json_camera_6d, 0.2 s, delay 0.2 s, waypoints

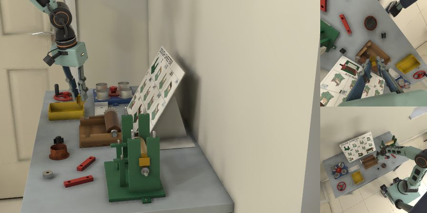R -267 -41 1545, 11 83 55, -92 -12 38, 20. Base. Camera 658, -1 -94 -33
{"arm": {"position": [-0.267, -0.041, 1.545], "rotation": [-0.379, 0.545, -0.748, -0.918, -0.122, 0.376], "gripper": 0.020}, "base": [0.000, 0.000, 0.000]}

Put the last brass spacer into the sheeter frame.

{"arm": {"position": [-0.190, -0.053, 1.469], "rotation": [-0.700, 0.473, -0.534, -0.685, -0.234, 0.690], "gripper": 0.000}, "base": [0.000, 0.000, 0.000]}
